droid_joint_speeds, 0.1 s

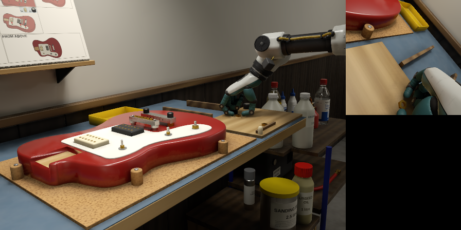R joints 15 51 62 66 -53 -28, 443 -617 7, 0 0 -100, 100 1 0, 10, tips 17 29 106, 18 65 108, 7 44 74, -10 41 66, -22 40 59. Torso joints 441. Base. Camera 343 369 258, 29 -93 -24, -96 -29 -4

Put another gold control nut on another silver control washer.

[0.00, 0.00, 0.00, 0.00, 0.00, 0.00, 0.91, 0.000, 0.032, -0.002, -0.002, -0.032, -0.002, 0.000, 0.000, 0.000, 0.000, 0.000, 0.000, 0.000, 0.000, 0.000, 0.000, 0.000, 0.000, 0.00]
